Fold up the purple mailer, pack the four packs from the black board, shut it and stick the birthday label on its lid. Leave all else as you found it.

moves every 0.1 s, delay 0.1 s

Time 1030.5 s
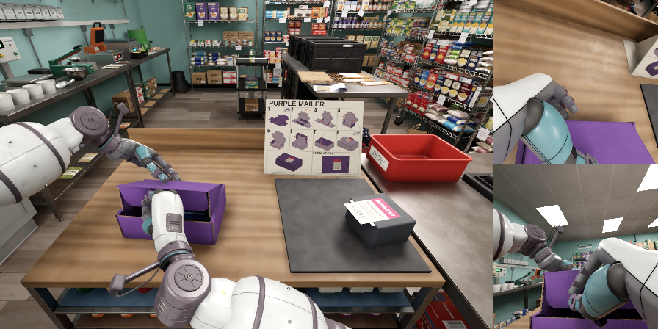C532 R440601364437542565520427566000t520550652i526567655m509552582e576636287 L440604398573556460498444417081t528494653i530391655m505395654e362571291 E500531

R504497492t501506498i500494498m499502504e506498501 L503510496507500502500t483495499i500501500m500498500
R509493472t501502499i500498499m499503502e512502494 L503511495511501502500t482495499m501497501
R511492468e512503492 L502510494514501502500t483494499
R506496482t501502500m500501500e507501495 L501504496515501502500m500499500
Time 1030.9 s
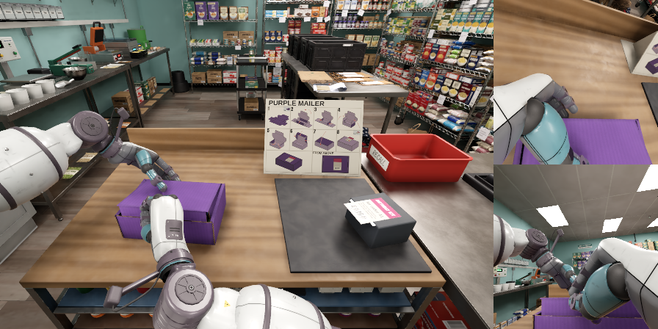C532 R443599354436542565519427566000t520551652i526567655m508555584e579637284 L441607397571561466498453412079t513491653i530392655m506392655e358572286 E500531

R501500495m500500501e502500499 L499504498515501503500t497499500m500499500
R499501500500500500500e501500500 L500506499514501502500t499499500
L500505500511501501500t501500500
Lt502498500
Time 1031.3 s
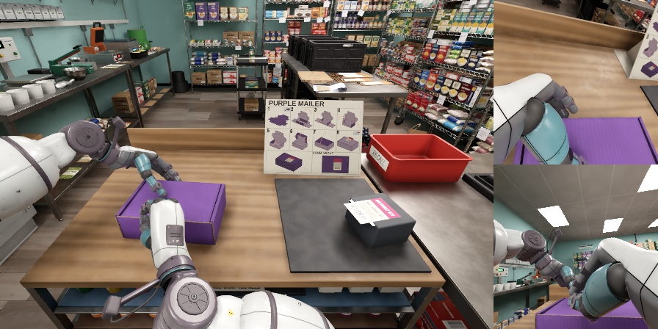C532 R443598354436542565519427566000t520551652i526567655m508555585e580637284 L441608397568569476498470405081t515493653i530392655m506391655e355573281 E500531

Lt502498500
Lt502498500
Lt501497500
Lt501496500
